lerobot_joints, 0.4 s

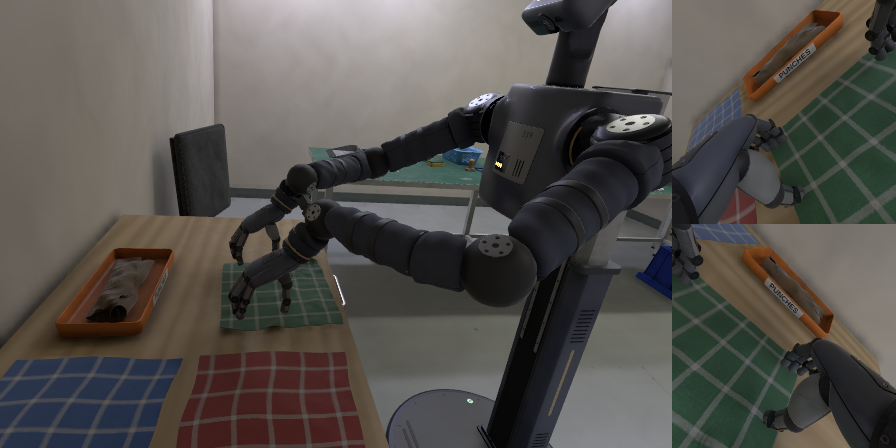R joints 54 29 -64 81 36 -61 40, 650 -132 832, 0 0 -100, 98 17 0, 66, tips 15 6 125, 21 87 126, 4 87 125, -12 88 122, -27 90 109. L joints 61 25 -77 82 33 -66 61, 635 82 832, 0 0 -100, -100 4 0, 65, tips 15 -7 125, 21 -87 125, 4 -87 125, -12 -88 122, -28 -89 109. Torso joints 698. Base. Camera 650 769 1279, -19 -91 -36, -98 17 9
{"right_j1.pos": 54.1, "right_j2.pos": 29.0, "right_j3.pos": -63.8, "right_j4.pos": 81.1, "right_j5.pos": 35.6, "right_j6.pos": -61.4, "right_j7.pos": 40.2, "right_grip.pos": 69, "right_thumb_x.pos": 15.2, "right_thumb_y.pos": 6.3, "right_thumb_z.pos": 124.6, "right_index_x.pos": 20.9, "right_index_y.pos": 87.4, "right_index_z.pos": 125.8, "right_middle_x.pos": 4.1, "right_middle_y.pos": 87.3, "right_middle_z.pos": 125.2, "right_ring_x.pos": -12.3, "right_ring_y.pos": 88.1, "right_ring_z.pos": 121.7, "right_little_x.pos": -27.3, "right_little_y.pos": 90.1, "right_little_z.pos": 108.8, "left_j1.pos": 61.4, "left_j2.pos": 24.8, "left_j3.pos": -77.3, "left_j4.pos": 82.4, "left_j5.pos": 32.7, "left_j6.pos": -65.9, "left_j7.pos": 61.1, "left_grip.pos": 68, "left_thumb_x.pos": 15.1, "left_thumb_y.pos": -6.7, "left_thumb_z.pos": 124.6, "left_index_x.pos": 21.2, "left_index_y.pos": -87.2, "left_index_z.pos": 125.4, "left_middle_x.pos": 3.7, "left_middle_y.pos": -87.1, "left_middle_z.pos": 125.4, "left_ring_x.pos": -12.3, "left_ring_y.pos": -88.0, "left_ring_z.pos": 121.9, "left_little_x.pos": -28.0, "left_little_y.pos": -89.3, "left_little_z.pos": 109.2, "t1.pos": 698.1, "forward.pos": 0.0, "left.pos": 0.0, "turn_left.pos": 0.0}

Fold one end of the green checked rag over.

{"right_j1.pos": 53.1, "right_j2.pos": 28.3, "right_j3.pos": -64.2, "right_j4.pos": 79.1, "right_j5.pos": 34.6, "right_j6.pos": -59.1, "right_j7.pos": 40.0, "right_grip.pos": 69, "right_thumb_x.pos": 15.3, "right_thumb_y.pos": 5.9, "right_thumb_z.pos": 124.6, "right_index_x.pos": 20.9, "right_index_y.pos": 87.4, "right_index_z.pos": 125.8, "right_middle_x.pos": 4.1, "right_middle_y.pos": 87.5, "right_middle_z.pos": 125.2, "right_ring_x.pos": -12.4, "right_ring_y.pos": 87.9, "right_ring_z.pos": 121.7, "right_little_x.pos": -27.3, "right_little_y.pos": 90.0, "right_little_z.pos": 108.8, "left_j1.pos": 60.7, "left_j2.pos": 24.2, "left_j3.pos": -78.5, "left_j4.pos": 80.5, "left_j5.pos": 31.5, "left_j6.pos": -63.6, "left_j7.pos": 61.9, "left_grip.pos": 68, "left_thumb_x.pos": 15.1, "left_thumb_y.pos": -6.6, "left_thumb_z.pos": 124.6, "left_index_x.pos": 21.1, "left_index_y.pos": -87.0, "left_index_z.pos": 125.3, "left_middle_x.pos": 3.7, "left_middle_y.pos": -87.3, "left_middle_z.pos": 125.4, "left_ring_x.pos": -12.3, "left_ring_y.pos": -88.2, "left_ring_z.pos": 122.0, "left_little_x.pos": -27.9, "left_little_y.pos": -89.3, "left_little_z.pos": 109.3, "t1.pos": 698.3, "forward.pos": 0.1, "left.pos": 0.0, "turn_left.pos": 0.0}
